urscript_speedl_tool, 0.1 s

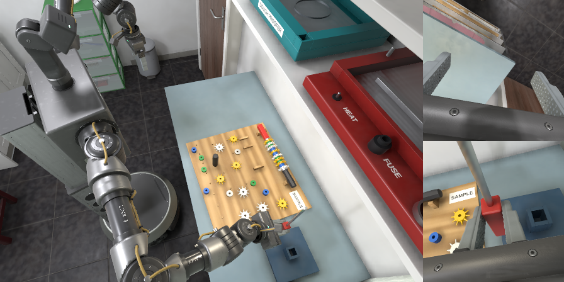R 266 859 201, 81 53 23, 27 0 -96, 23. L -320 683 887, 0 100 0, -54 0 84, 110. Base. Camera 1017, 1 83 55, 100 -1 0

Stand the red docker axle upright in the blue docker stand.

speedl(in_tool([0.004, 0.046, 0.011, 0.00, 0.00, 0.00]), a=5) # right
rq_move(255) # right
speedl(in_tool([0.000, 0.000, 0.000, 0.00, 0.00, 0.00]), a=5) # left
rq_move(0) # left
set_base([0.000, 0.000, 0.00])
